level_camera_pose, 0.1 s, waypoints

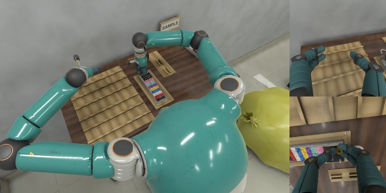R -38 753 673, 0 100 0, -44 0 90, 5, tips 0 -11 144, 12 9 145, -12 13 146. L -307 625 579, -19 65 74, 97 0 25, 63, tips 0 41 146, 12 -40 147, -12 -40 146. Base. Camera 811, -2 83 56, 100 3 0
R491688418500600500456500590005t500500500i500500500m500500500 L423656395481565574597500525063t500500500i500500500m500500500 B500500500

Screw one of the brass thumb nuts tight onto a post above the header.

R490688418500600500519500598000t500524487i500484493m500477489 L423656395481565574597500525064
